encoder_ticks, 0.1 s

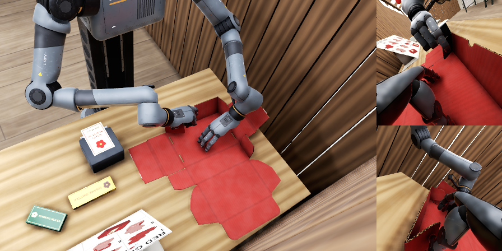R joints 19 35 -42 116 64 -51 -28, 452 40 70, 5 32 -95, 20 93 32, 41, tips 16 7 118, 27 85 120, 6 44 75, -13 40 67. L joints 28 38 -33 93 78 -71 -57, 537 124 16, 2 -3 -100, -3 100 -3, 96, tips 17 13 121, 29 -106 123, 6 -108 125, -18 -107 121. Torso joints 658. Base. Camera 891 -428 1055, -36 40 -84, 56 81 14
2261,2444,1565,3371,2777,1464,1726,41,16,7,118,27,85,120,6,44,75,-13,40,67,2362,2483,1668,3106,2939,1237,1404,96,17,13,121,29,-106,123,6,-108,125,-18,-107,121,658,0,0,2048

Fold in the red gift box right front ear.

2269,2419,1544,3343,2787,1462,1728,40,17,7,119,27,86,119,6,44,74,-13,40,66,2367,2469,1651,3074,2929,1242,1400,88,17,7,122,29,-106,123,6,-107,126,-18,-107,121,657,0,0,2048
